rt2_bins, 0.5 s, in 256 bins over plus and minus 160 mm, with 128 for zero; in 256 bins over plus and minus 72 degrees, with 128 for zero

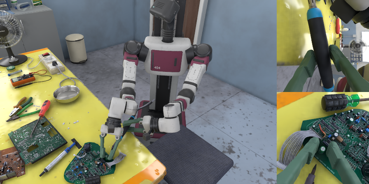R 694 -218 25, 70 -10 -71, -14 -99 0, 16. L 535 -161 42, -9 -96 -27, 11 -28 95, 23. Camera 1185 -17 703, -81 -11 -57, -13 99 -1

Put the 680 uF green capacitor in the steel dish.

0 127 128 124 128 128 128 213 128 128 128 128 128 128 255
